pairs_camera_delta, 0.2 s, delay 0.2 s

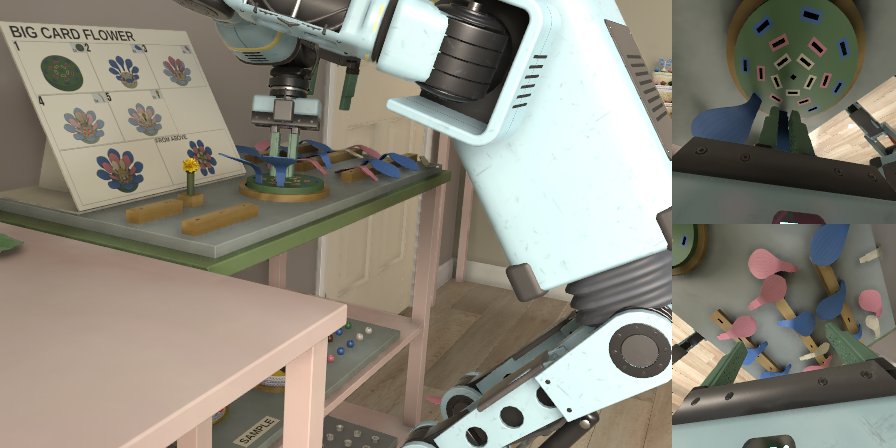R -19 -261 1483, -19 92 34, -61 -38 69, 110. L -91 -90 1223, -8 100 1, 99 8 -8, 15. Base. Camera 1085, 5 -97 -25

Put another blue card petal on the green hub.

L: position x=-1 y=+11 z=+3 rotation rx=+0.5 ry=+0.1 rz=-0.3 grip=-3 | base forward=+0 left=+0 turn_left=+0.0
